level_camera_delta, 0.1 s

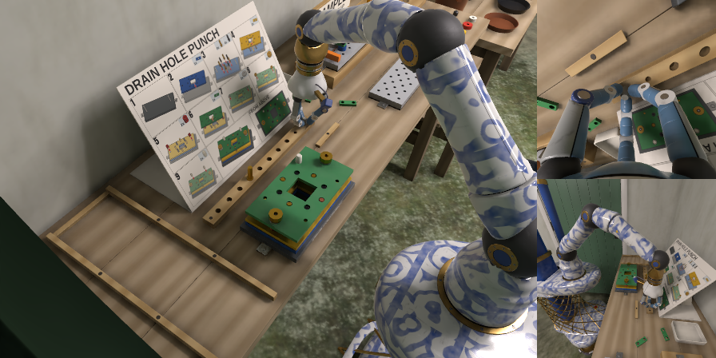R 105 748 872, 0 100 0, -100 0 9, 10, tips 0 -15 146, 10 5 146, -11 6 146. Base. Camera 768, 2 75 67, 100 -2 0

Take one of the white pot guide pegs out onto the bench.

R500500500500500500502t500498500i501500500m499500500 B500500500
